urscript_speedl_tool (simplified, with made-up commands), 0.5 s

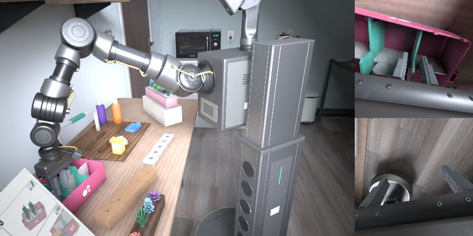R 434 568 1584, 0 100 0, 90 0 44, 110. L -402 533 676, 0 100 0, -32 0 -95, 26. Camera 604, -2 40 92, 100 4 0

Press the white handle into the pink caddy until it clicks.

right: speedl(in_tool([0.000, 0.000, 0.000, 0.00, 0.00, 0.00]), a=5)
right: rq_move(0)
left: speedl(in_tool([-0.002, -0.002, -0.068, 0.00, 0.00, 0.02]), a=5)
left: rq_move(153)
